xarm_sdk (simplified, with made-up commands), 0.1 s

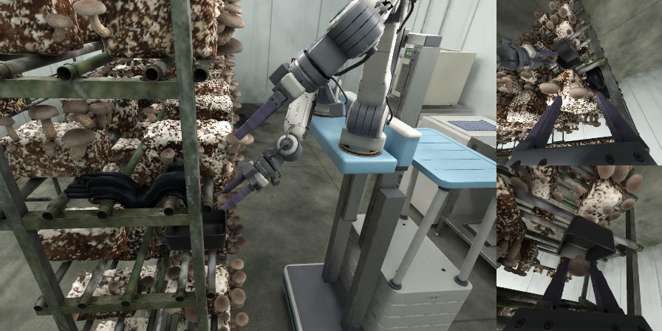R 719 301 1127, 77 15 -62, -30 94 -15, 38. L 664 449 1408, 61 -28 -74, 46 88 5, 67. Camera 717 975 1604, -9 -88 -47, -100 8 3
right.set_servo_cartesian([718.7, 301.4, 1126.8, -166.8, 50.2, -152.1])
right.set_gripper_position(402)
left.set_servo_cartesian([664.4, 449.3, 1408.1, 176.2, 41.8, 149.8])
left.set_gripper_position(713)

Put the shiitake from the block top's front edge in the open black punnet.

right.set_servo_cartesian([741.4, 311.3, 1114.1, -163.9, 47.8, -150.9])
right.set_gripper_position(343)
left.set_servo_cartesian([664.5, 449.3, 1408.0, 176.2, 41.8, 149.8])
